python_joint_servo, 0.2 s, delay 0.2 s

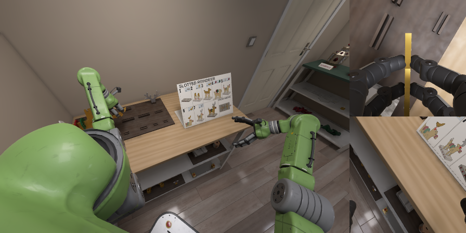R joints 1 31 48 25 101 -131 32, 624 -12 141, -9 78 -62, 89 34 29, 126, tips 18 -74 147, 18 74 147, -18 74 147, -18 -74 147. L joints 61 9 89 21 74 -150 89, 369 605 166, 22 -3 -98, -12 -99 0, 0, tips 19 8 146, 18 -8 146, -18 -8 146, -18 8 146. Torso joints 668. Base. Head 33 45. Camera 102 46 667, 59 38 -71, 54 -84 0
right.servo_j([0.019, 0.542, 0.832, 0.435, 1.766, -2.294, 0.556])
right.gripper.move(0.126)
right.move_thumb(0.018, -0.074, 0.147)
right.move_index(0.018, 0.074, 0.147)
right.move_middle(-0.018, 0.074, 0.147)
right.move_ring(-0.018, -0.074, 0.147)
left.servo_j([1.061, 0.157, 1.546, 0.374, 1.299, -2.611, 1.558])
left.gripper.move(0.000)
left.move_thumb(0.019, 0.008, 0.146)
left.move_index(0.018, -0.008, 0.146)
left.move_middle(-0.018, -0.008, 0.146)
left.move_ring(-0.018, 0.008, 0.146)
torso.move(0.668)
base.move(0.000, 0.000, 0.000)
head.move(0.567, 0.786)

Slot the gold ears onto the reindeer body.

right.servo_j([0.020, 0.542, 0.813, 0.456, 1.768, -2.297, 0.560])
left.servo_j([1.081, 0.316, 1.552, 0.284, 1.302, -2.651, 1.878])
left.move_thumb(0.019, -0.008, 0.138)
left.move_index(0.018, 0.015, 0.134)
left.move_middle(-0.018, 0.015, 0.134)
left.move_ring(-0.018, -0.016, 0.133)
torso.move(0.670)
